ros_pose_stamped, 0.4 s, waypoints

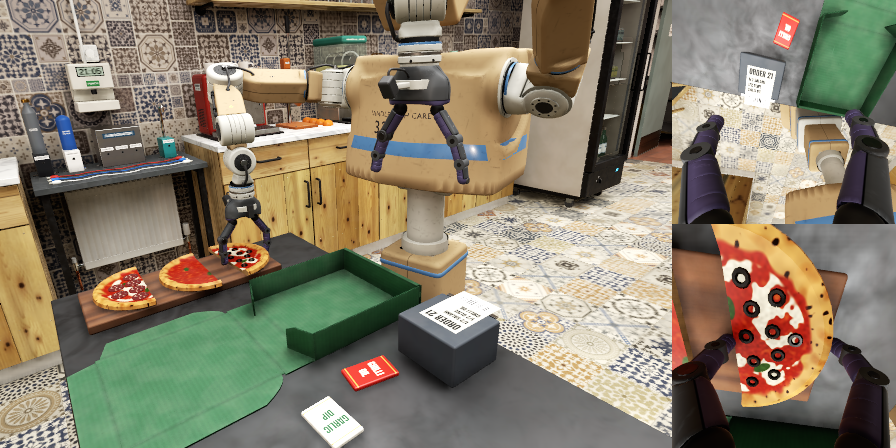R 376 -300 31, 5 -1 -100, -98 17 -5, 98, tips 0 -60 146, 0 55 147. L 414 199 312, 0 0 -100, 0 -100 0, 126, tips 0 75 146, 0 -74 147. Base. Camera 983 516 465, -71 -61 -35, -63 77 -4
right_pose: {position: {x: 0.3761, y: -0.3003, z: 0.0308}, orientation: {x: -0.645, y: 0.764, z: -0.020, w: 0.016}}
right_gripper: {position: 0.0982}
right_thumb: {thumb_x: 0.0000, thumb_y: -0.0601, thumb_z: 0.1463}
right_index: {index_x: 0.0000, index_y: 0.0548, index_z: 0.1471}
left_pose: {position: {x: 0.4142, y: 0.1993, z: 0.3119}, orientation: {x: 1.000, y: 0.000, z: -0.001, w: 0.000}}
left_gripper: {position: 0.1261}
left_thumb: {thumb_x: 0.0000, thumb_y: 0.0746, thumb_z: 0.1460}
left_index: {index_x: 0.0000, index_y: -0.0740, index_z: 0.1466}
base: {forward: 0.0000, left: 0.0000, turn_left: 0.000}

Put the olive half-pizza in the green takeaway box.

right_pose: {position: {x: 0.3737, y: -0.3002, z: 0.0304}, orientation: {x: -0.645, y: 0.764, z: -0.017, w: 0.013}}
right_gripper: {position: 0.0808}
right_thumb: {thumb_x: 0.0000, thumb_y: -0.0509, thumb_z: 0.1463}
right_index: {index_x: 0.0000, index_y: 0.0458, index_z: 0.1467}
left_pose: {position: {x: 0.4142, y: 0.1993, z: 0.3121}, orientation: {x: 1.000, y: 0.000, z: 0.000, w: 0.001}}
base: {forward: 0.0002, left: -0.0001, turn_left: 0.000}
